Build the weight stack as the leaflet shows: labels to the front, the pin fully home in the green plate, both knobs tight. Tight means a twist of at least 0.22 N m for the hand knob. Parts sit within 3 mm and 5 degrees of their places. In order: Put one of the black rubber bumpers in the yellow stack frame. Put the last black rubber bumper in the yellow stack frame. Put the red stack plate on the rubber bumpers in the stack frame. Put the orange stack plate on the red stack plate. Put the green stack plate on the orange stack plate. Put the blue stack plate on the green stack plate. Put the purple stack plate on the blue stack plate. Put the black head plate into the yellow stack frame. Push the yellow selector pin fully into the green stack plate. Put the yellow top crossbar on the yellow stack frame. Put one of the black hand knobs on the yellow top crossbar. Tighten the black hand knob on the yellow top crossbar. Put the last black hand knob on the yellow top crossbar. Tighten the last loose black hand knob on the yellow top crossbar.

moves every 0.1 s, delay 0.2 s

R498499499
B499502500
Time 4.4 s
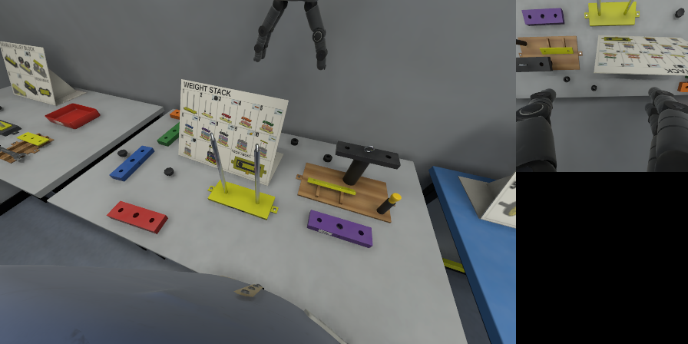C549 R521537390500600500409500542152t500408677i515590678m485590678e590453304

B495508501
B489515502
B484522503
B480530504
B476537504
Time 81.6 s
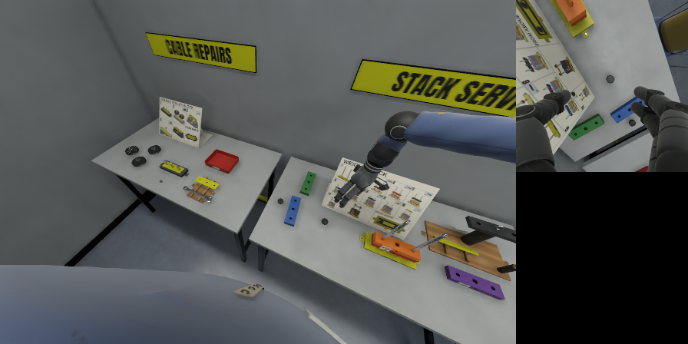C549 R600664361493600495413491452108t500434676i515565678m485564678e672540284

R462510534501513499500e471512537
R463512536501514499500e471516535
R466514538501515499500e469519534
R469516539501515499500e468519533
R472518540501516499500
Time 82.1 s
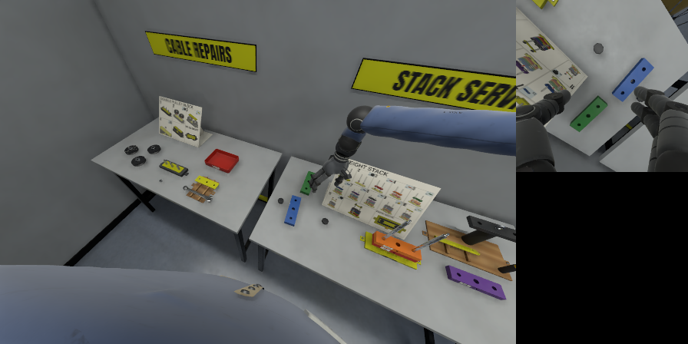C549 R580670381493600497403493477108t500434676i515565678m485564678e656546306

R477521539501517499500
R483522539501517498500
R493524537501517498500
R502525535502518499500
R514526530502518499500
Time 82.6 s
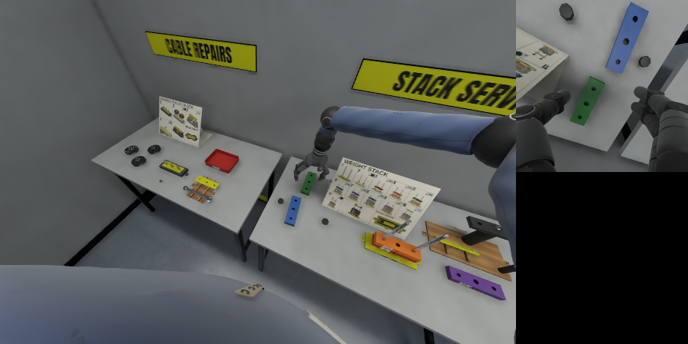C549 R567682403495600498401495509108t500434676i515565678m485564678e636558323

R524527525502517498500e489521504
R528526518502514498500e494518501
R528524510501511499500e499518497
R522519505501507499500
R513514501501503499500
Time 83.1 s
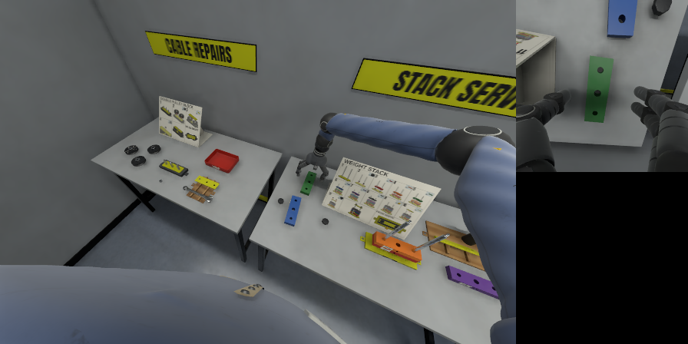C549 R577697417496600500408496539108t500434676i515565678m485564678e628569328

R505508499
hold
hold
hold
hold
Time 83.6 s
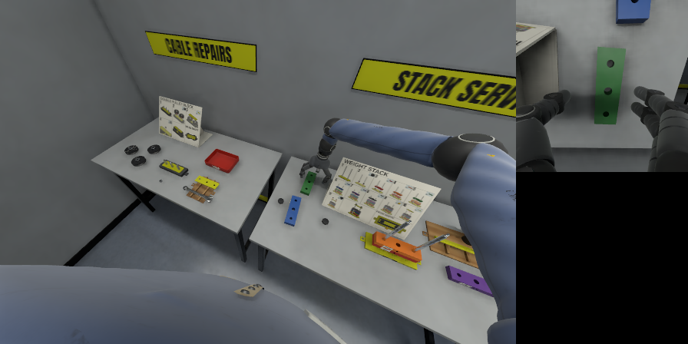C549 R583703418497600501410497543108t500434676i515565678m485564678e628574327

R499506500501500500500
R499514501
R499517501
R499517501
R499515500
R499511499
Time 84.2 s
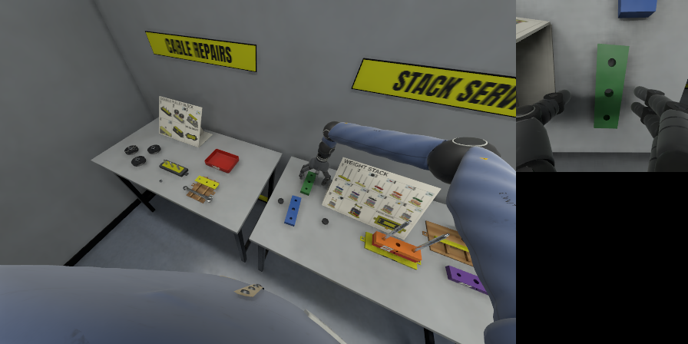C549 R583708419496600501410496543108t500434676i515565678m485564678e626577327

R498505498
R498501499
R499499500
hold
Rt500501501i500499500
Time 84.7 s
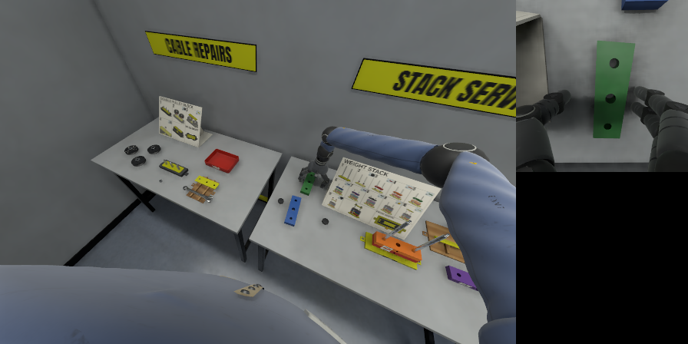C549 R583714419497600502410496543108t500434676i515565678m485564678e625581327

R499498499500501499500t500516506i500494503m500493503
Rt500546509i500479509m500479509
Rt500574501i500459511m500462510
Rt500589481i500455507m500460507
R500499499500500500500t500572472i500467502m500463502
Rt500571467i500468500m500461499
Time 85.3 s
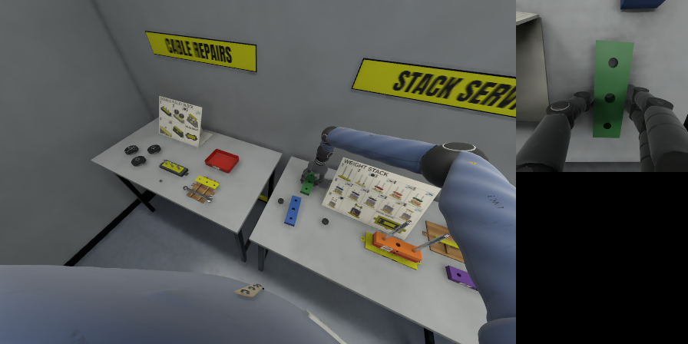C549 R583713419497600502410497544049t500478688i515550689m485550688e625581327

Ri500462500m500454498
Rt500571460i500453499m500447498
Rt500574455i500447498m500442497
R496501500t500577451i500441497m500434494
R497494499i500436495m500429492
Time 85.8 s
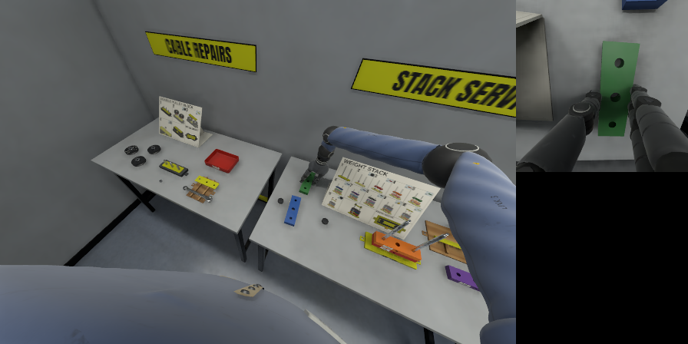C549 R583713419496600502410495544050t500488688i515560690m485560690e626581327

R497484499t500579450i500432493m500425490
R496471497499498499500t500580449i500428490m500421487e502482502
R494459494500497500500t500584447i500426488m500420484e507474502
R490452487500493500500t500586446i500425485m500421482
R487449479500487500500t500590444i500427484m500422481
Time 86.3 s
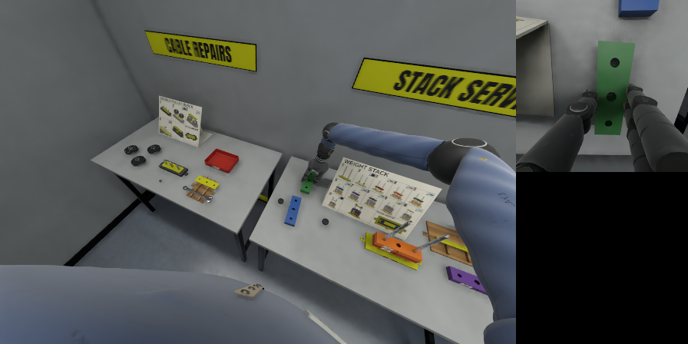C549 R582707417497600501409497542049t500480689i515551691m485551691e627577325

R490449476500484500500m500425480
R496451474500482500500t500596442i500431483m500426479
R502453473499481500500i500432482m500426478
R508455473499482500500t500598440e521465486
R513456472499482500500
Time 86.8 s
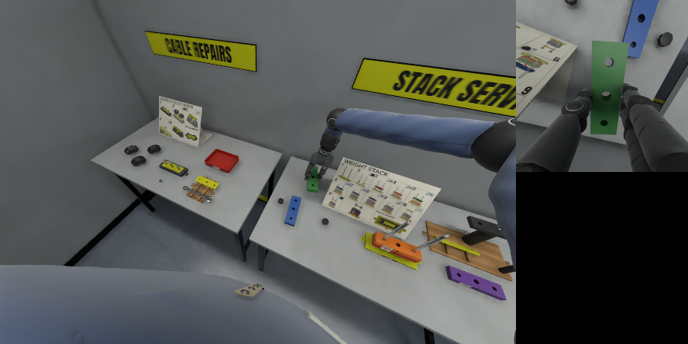C549 R579682405498600502401498516048t500472690i515543692m485543692e638560322

R517457470499482500500t500600439
R522459469499481500500t500600438
R527460469499481500500
R530462468499482500500
R531465468499483500500e528474464
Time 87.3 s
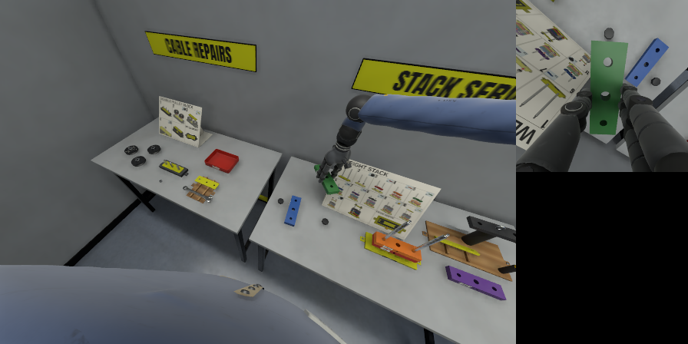C549 R589662389499600501402500480048t500470690i515541692m485541692e651542310

R533468467499484500500t500599441e527475462
R535469467499484500500t500599440e526476460
R535472467499485500500t500598442e522468460
R535474467500486500500t500599440e519470460
R535476466499486500500t500601437e521480457
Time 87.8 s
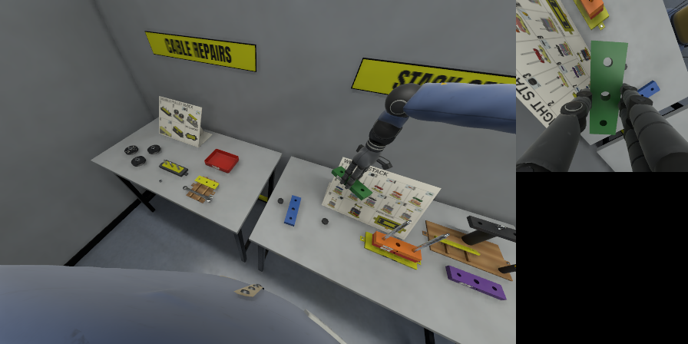C549 R608647372500600501413500450048t500470690i515541692m485541692e666528290

R536478464499486500500t500601438e521488455
R538481464499487500500e521492453
R538483463499487500500t500599441e520495452
R537485463499487500500t500599440e519497450
R536486462500487500500t500598442e516499450
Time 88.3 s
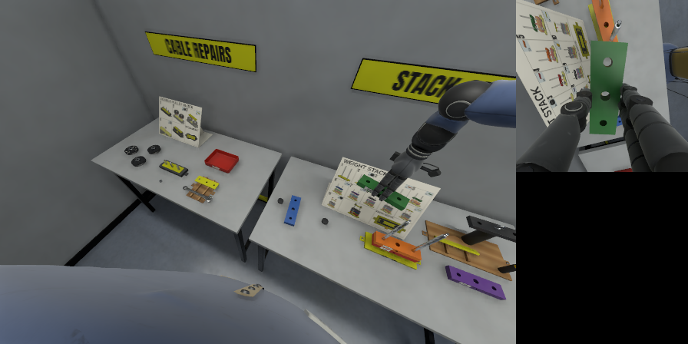C549 R629638353500600501430500429048t500470690i515541692m485541692e678518265

R536489461499488500500t500599440e515502450
R535492461499489500500t500601437e513505451
R533497463499489500500t500601438e511508455
R529501466499490500500e509509459
R521504474499493500500t500599441
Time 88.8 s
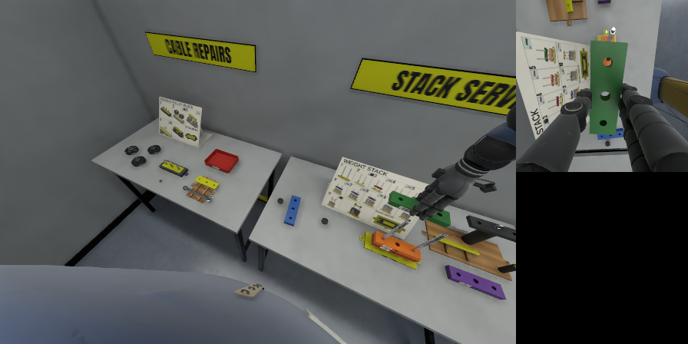C549 R650635332500600501449500414048t500470690i515541692m485541692e687518238

R513507483500496499500t500599440
R505507492t500598442
R500507497t500599440
R498502500499500500500t500601437
Rt500601438
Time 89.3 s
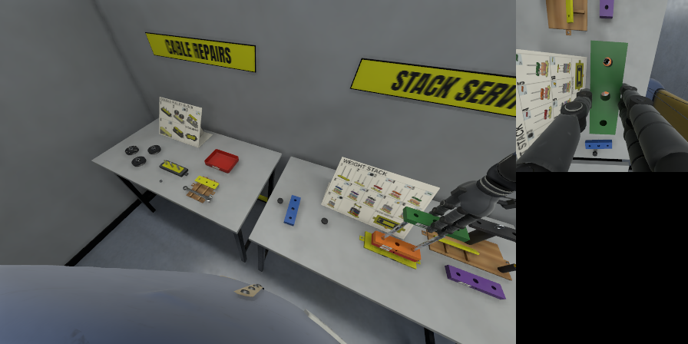C549 R659642322500600501457501410048t500470690i515541692m485541692e690523224

R498494499
Rt500599441
Rt500599440
Rt500598442
Rt500599440
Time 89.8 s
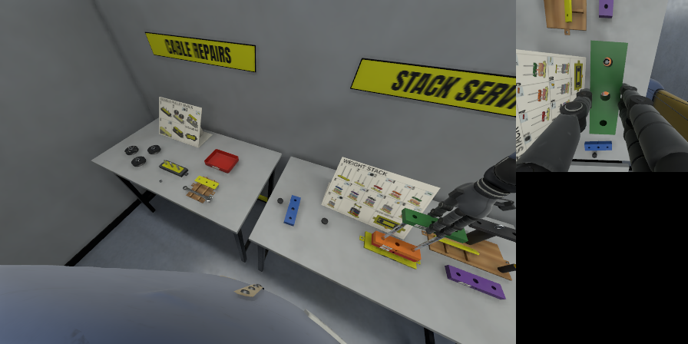C549 R659643322500600500457500409048t500470690i515541692m485541692e690524224

Rt500601437
Rt500601438
hold
R498497499t500599441
R499501500500500501500t500599440
R499505500t500598442
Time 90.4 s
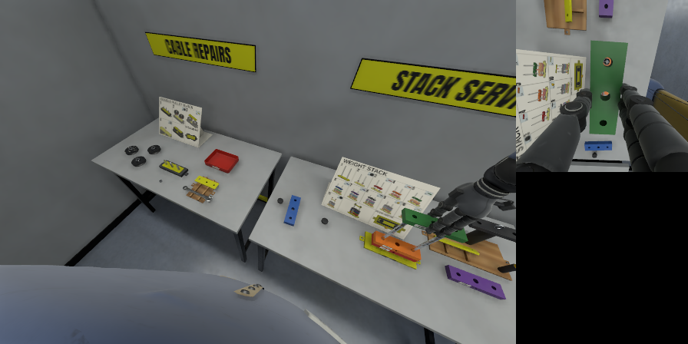C549 R659644322500600500457500409048t500470690i515541692m485541692e690524224

R499506500t500599440
R498506499500500500500t500601437
R498505499t500601438
R498501499
Rt500599441
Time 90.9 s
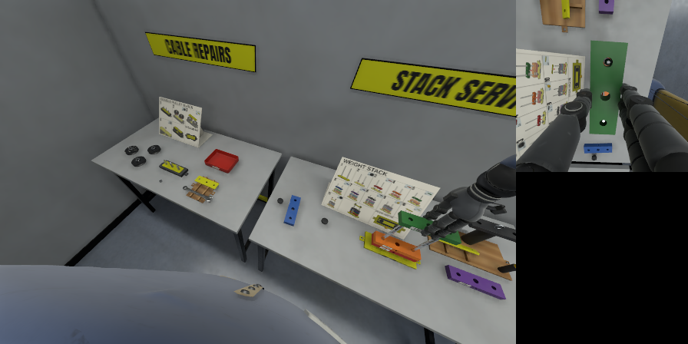C549 R659650322499600500458500409048t500470690i515541692m485541692e691527225

Rt500599440
Rt500598442
Rt500599440
R499500500t500601437e500499501
R499509500499500501500t500601438
R499521500497500501500
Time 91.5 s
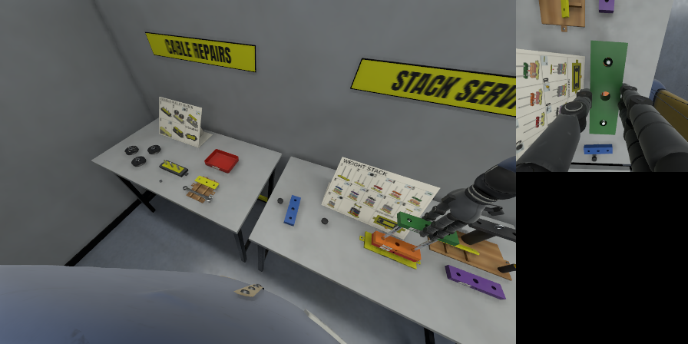C549 R659651322499600501457500409048t500470690i515541692m485541692e691528225

R499533501497500501500t500599441
R499541501497500502500t500599440e499516521
R499544501497500502500t500598442
R499542501t500599440
R499539500t500601437
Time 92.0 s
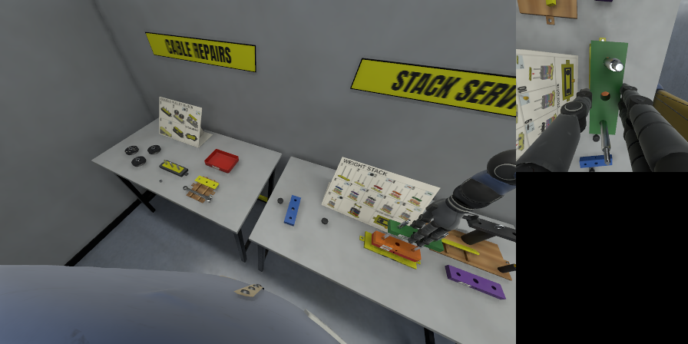C549 R660671322496600495457493410048t500470690i515541692m485541692e691533234

R499531499500500500500
R499521499t500601438e501522502
R499512500t500599441e502521497
R499507499t500599440
R498501500t500598442e501510498
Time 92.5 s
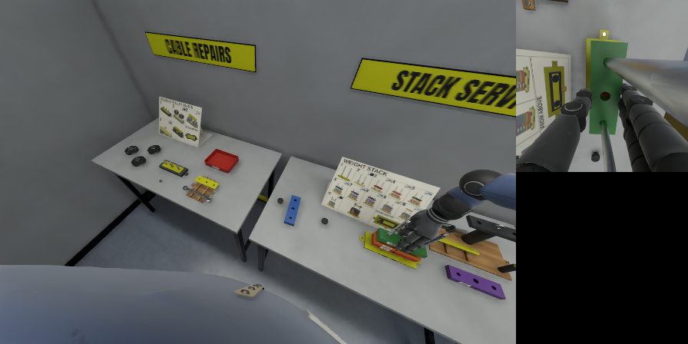C549 R660691322495600493457492410048t500470690i515541692m485541692e691546240

R498497500t500599440
R498497500t500601438
Rt500601437
Rt500568476i500475498m500482499
Rt500561481i500480499m500487500
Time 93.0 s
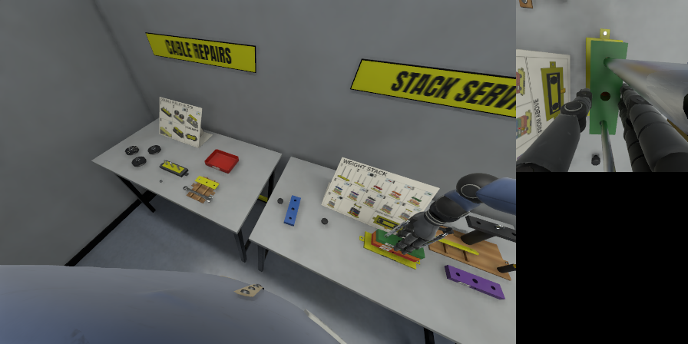C549 R660693323495600494457493410048t500470690i515541692m485541692e691551239

Rt500530494i500502499m500505499
Rt500484500i500520495m500522494
Rt500442493i500532490m500532490
Rt500437489i500535489m500532490
Rt500452488i500523492m500520493
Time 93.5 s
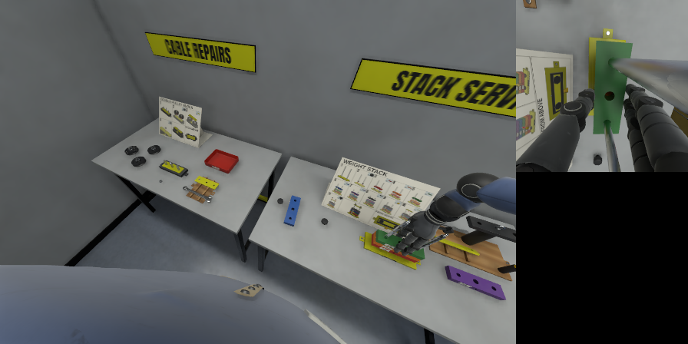C549 R660693323496600495457493410064t500471690i515557689m485558690e691551238

Rt500475490i500514494m500514494
Rt500488495i500507497m500508496
Rt500497498i500503498m500505497
R498492499t500508500i500492500m500493499
R498483499t500513500i500488500m500489500
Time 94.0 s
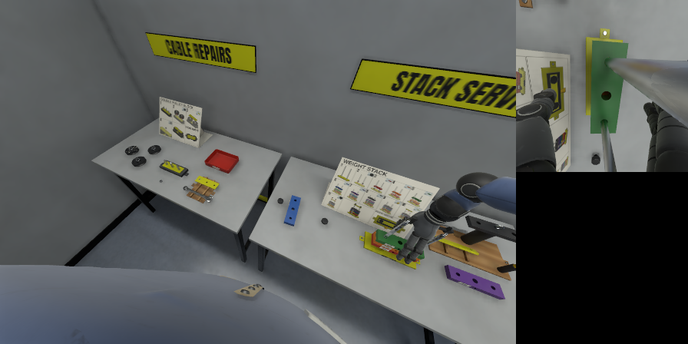C549 R660693323495600494457492410152t500408677i515590678m485589679e691551240

R498471499t500512500i500489500m500489500
R496459500t500509499i500490499m500489499
R491454503500502500500t500506500i500490500m500489500
R484456507499504500500t500505500i500491500m500496500e499480502
R476464511499507500500t500506500i500496500m500495500
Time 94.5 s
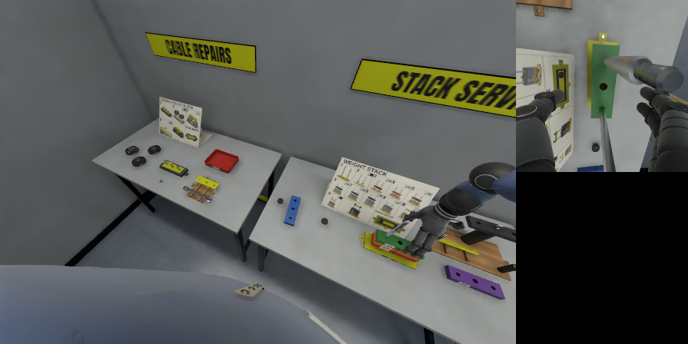C549 R659679323495600495457493410126t500424677i515573678m485573678e692546236

R467474515499510500500t500498500i500499500m500498500
R459487517499513500500t500505501i500493500m500490500
R454497519499516499500t500503500i500499500m500499500e493502532
R451504520500517499500t500503500i500499500m500498500e491505536
R452507520500518500500t500510500i500494500m500495500e491509534
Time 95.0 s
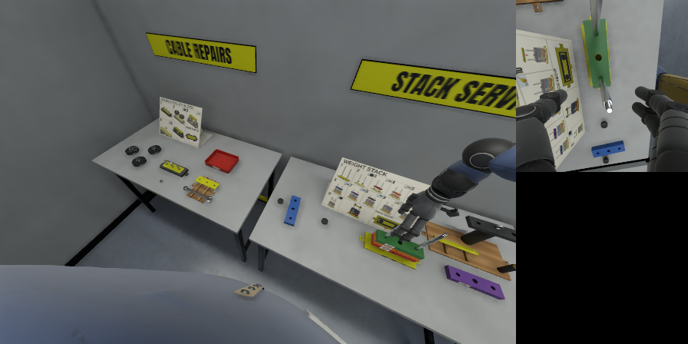C549 R642665330495600495440493420112t500429677i515565678m485564678e690539242

R454509519500518500500t500501500i500501500m500502500e490511534
R455512518501518500500e488513534
R456512519501518499500t500496499
R457512518501517499500
R458511518501517500500
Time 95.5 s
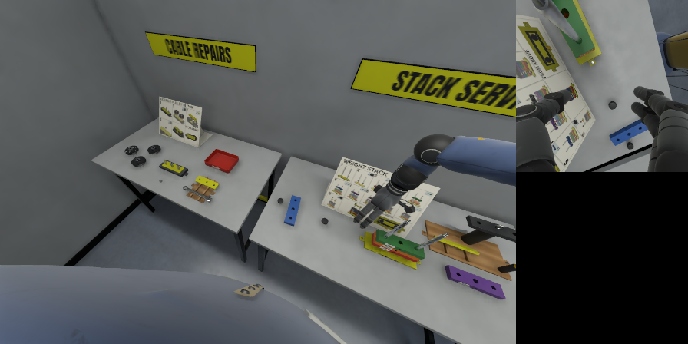C549 R617671341495600497416494446109t500433677i515565679m485566678e684543263

R459511517501518500500e484514531
R459511518501518499500
R459512518501518499500
R458513518501518500500
R458514518501518500500e476517533
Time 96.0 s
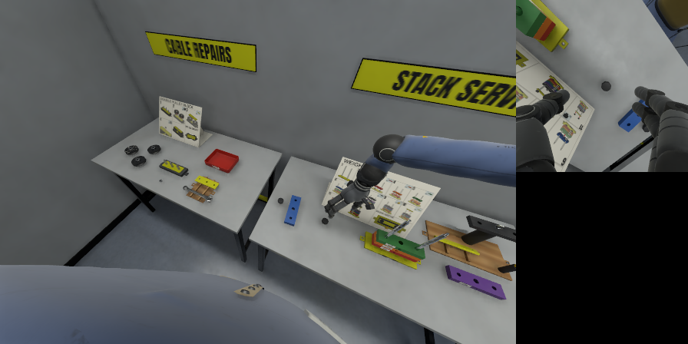C549 R594677351495600499403495478111t500432676i515566678m485566678e673550284

R457515518500517499500
R456517518500517499500
R456520519501517500500
R457524519501516500500
R461525516500514499500e470523526
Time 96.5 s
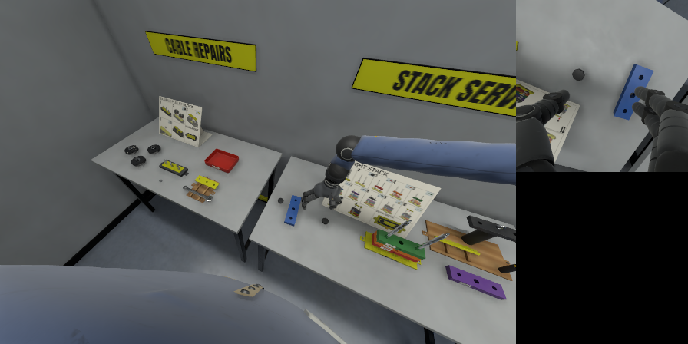C549 R571687361496600500401496512111t500432676i515566678m485566678e658560304

R467525513500511500500
R477522509501507500500
R488518504501504500500
R495509501
R498503499
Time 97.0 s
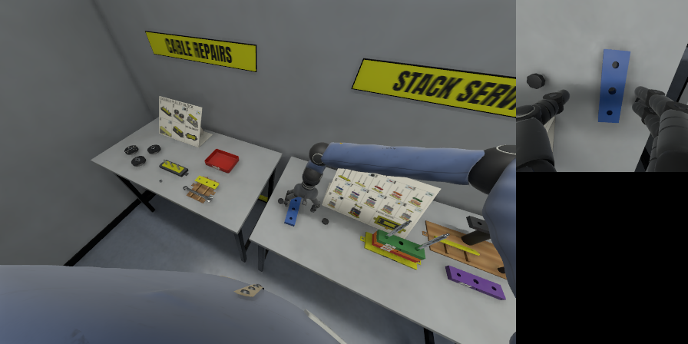C549 R554701368497600500406497533111t500432676i515566678m485566678e643574316

hold
hold
hold
R499506502500501500500
R499513503
R499517502
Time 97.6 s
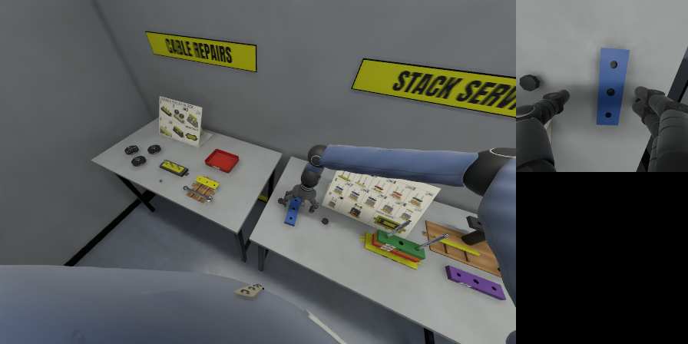C549 R553703369497600501406497534111t500432676i515566678m485566678e641576317

R499517501
R498515499e496508501
R498511499
R499505500
hold
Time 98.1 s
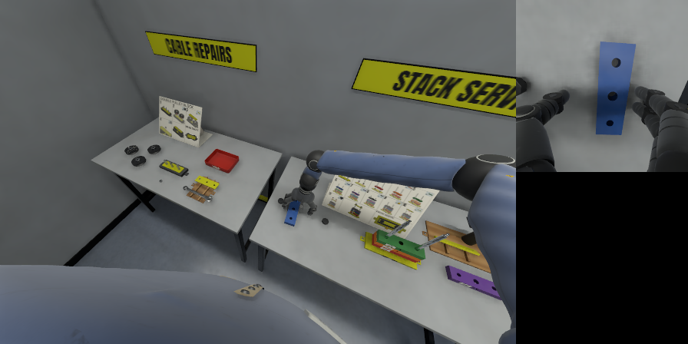C549 R553712370497600501406497535111t500432676i515566678m485566678e639582317

hold
hold
Rt500506503i500498501m500497501
Rt500532508i500488506m500488506
Rt500562506i500466511m500465511
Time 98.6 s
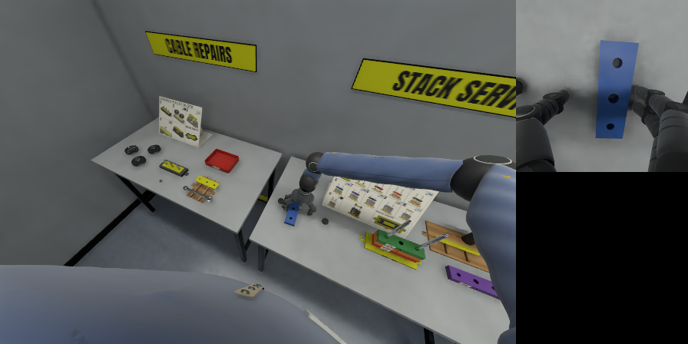C549 R553714370497600501406496535111t500432677i515566679m485566678e639582317

Rt500584493i500453509m500452509
Rt500583476i500458504m500453503
Rt500568471i500467501
Rt500571465i500464499m500459499
Rt500571462i500457499m500451498
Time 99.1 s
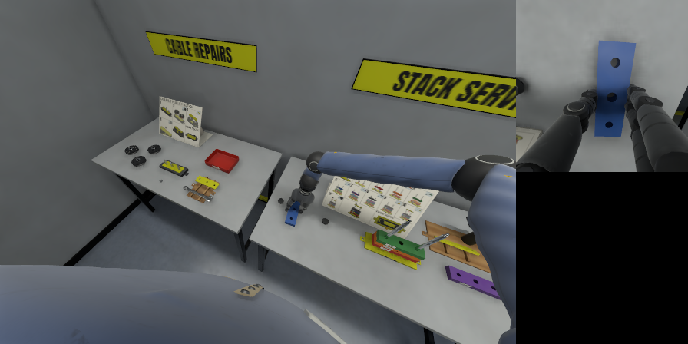C549 R554713370496600501406496535049t500483689i515555690m485554690e640582317

Rt500573458i500450498m500444497
Rt500578451i500445497m500439495
R496498500t500578452i500442496m500434493
R496490500t500579450i500435493m500429491
R498480499t500580449i500431491m500425489
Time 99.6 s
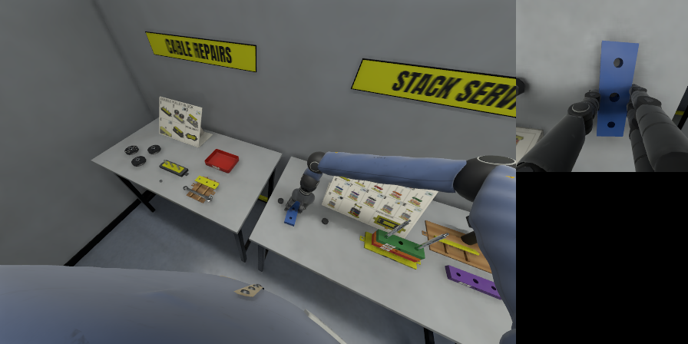C549 R554713370496600502406495535049t500486688i515558690m485558690e640582317

R502472498500499499500t500582447i500427489m500421486
R511467494500496500500t500583448i500425487m500419483
R521464489500493500500t500588444i500427485m500420481
R529461487500490500500t500590445i500429484m500422480e528470481
R532459485500488500500t500595441i500432484m500425479e530465478
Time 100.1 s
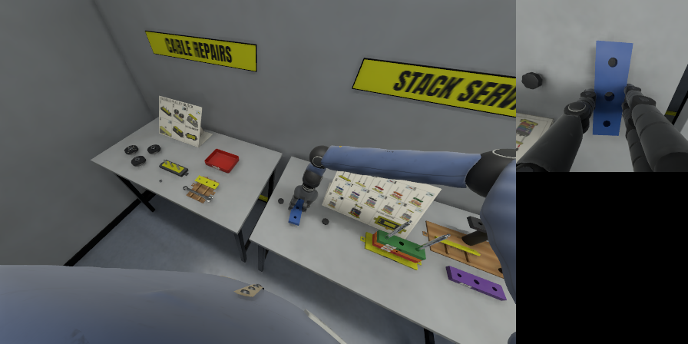C549 R557703367498600501405497531049t500476690i515547692m485547692e643576315

R533457484500486500500t500595443i500432483m500425478
R532457483500485500500t500598440i500431482
R531456482500485500500t500598441i500432482
R530455482500485500500t500599438
R530455482500484500500t500599440e525466468
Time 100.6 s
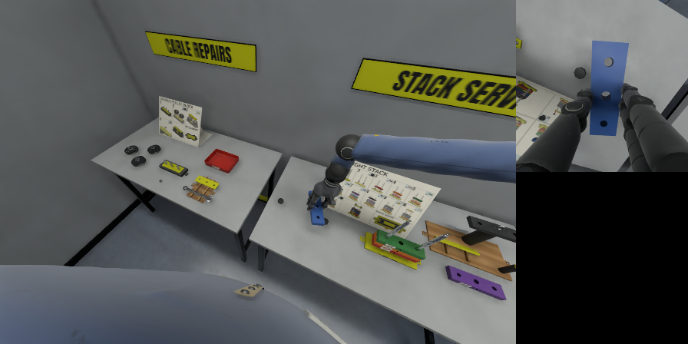C549 R575682359498600501400498505048t500471690i515542692m485542692e658559303

R530455481499483500500t500600437e522466468
R530456481499483499500t500599439e523469465
R530458480500482499500t500600437e522473462
R532458481500482500500t500600439e521473460
R533461480499482500500t500600437e520475458
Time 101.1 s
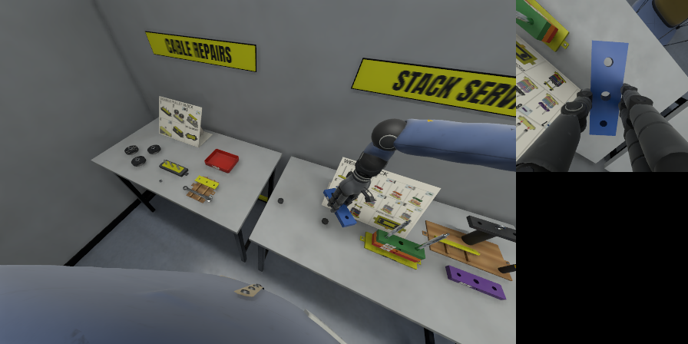C549 R593661349499600501404499473048t500471690i515542692m485542692e671542286

R535464481499482500500t500600439
R537467481500482500500t500601437
R540469480500482500500t500600439
R543473479499483499500t500601437e515488454
R545477480499483499500t500600439e514490453
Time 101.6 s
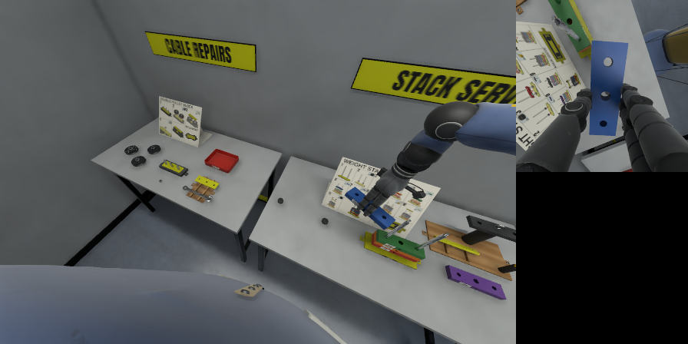C549 R613643339499600501419500442048t500471690i515542692m485541692e682530264

R546481481500483500500t500601437e512496453
R547486481500484500500t500600439e509492455
R548489481500485499500t500601437e504479459
R546493483500487499500t500600439e502480464
R542496485499489499500t500601437e503494471
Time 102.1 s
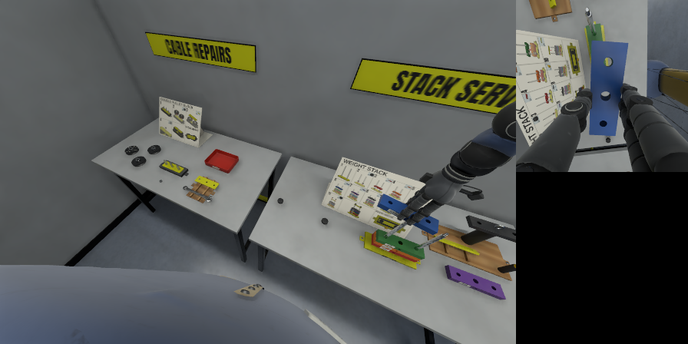C549 R639636328499600500442500419048t500471690i515542692m485541692e688525239

R534501488499491499500t500600439e504504478
R523506492500494500500t500601437e503507485
R512508496500497500500t500600439
R503507499500499499500t500601437
R498503499t500600439
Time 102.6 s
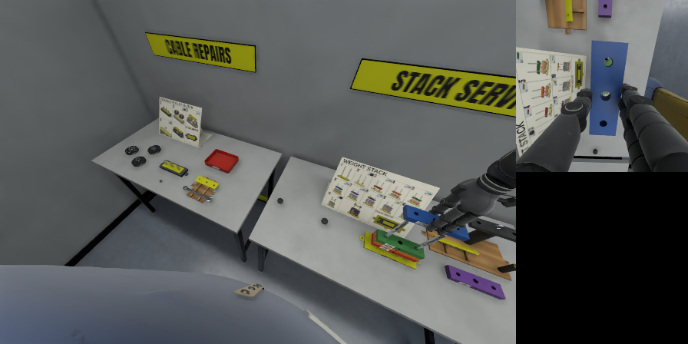C549 R659640322499600500457500410048t500471690i515542692m485541692e690522224

R497498499t500601437
Rt500600439
Rt500601437
R499494499t500600439
Rt500601437
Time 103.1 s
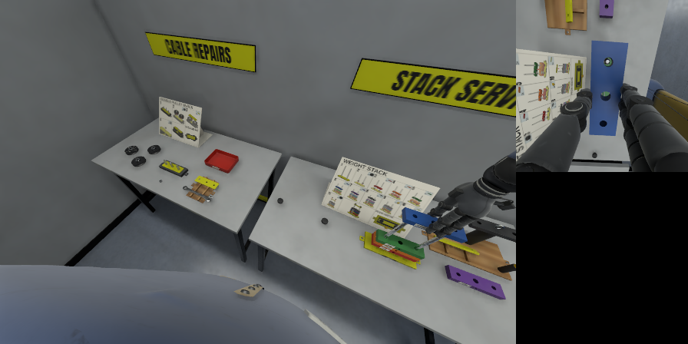C549 R659643322500600500458500409048t500471690i515542692m485541692e690524224

Rt500600439
Rt500601437
Rt500600439
R498496500t500601437
R498501500499499499500t500600439
R498506500t500601437
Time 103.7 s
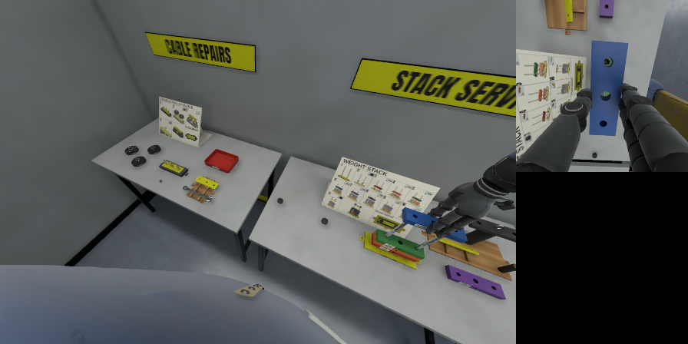C549 R659643322500600500458500409048t500471690i515542692m485541692e690524224

R498507500t500600439
R498506499t500601437
R498505499t500600439
R498502499t500601437
Rt500600439
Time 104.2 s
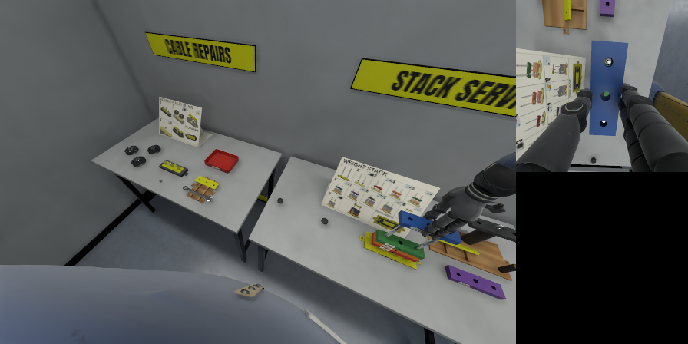C549 R659650322501600499458500409048t500471690i515542692m485541692e691526226

Rt500601437
Rt500600439
Rt500601437
R498498500t500600439
R499506500499500501500t500601437
R499517500498500501500t500600439e499506512
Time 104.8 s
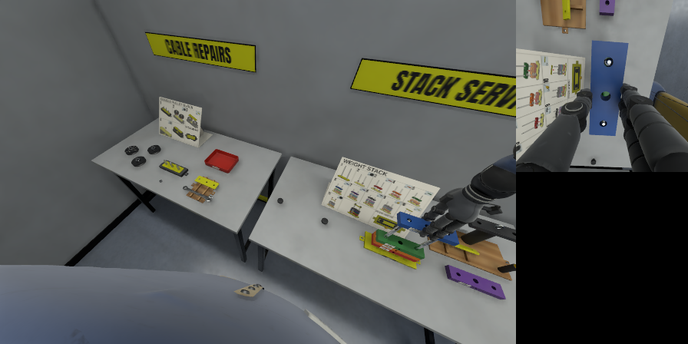C549 R659651322501600500458500409048t500471690i515542692m485541692e691527227

R499527501497500501500t500601437
R499534501497500501500t500600439
R500540501497500501500t500600437
R499539501497500501500t500600439
R499533500t500600437e501524509
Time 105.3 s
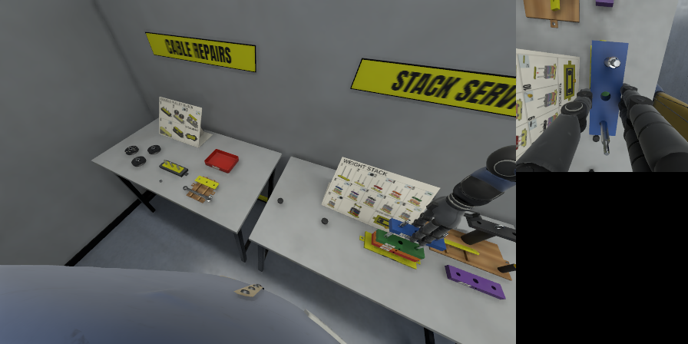C549 R659668323499600494458494409048t500471690i515542692m485541692e691533234

R499525500t500600439e502526501
R499518499t500601437e501519501
R498510500t500600439e500509503
R498505500t500601437e500505502
R498502500t500600439e500502502
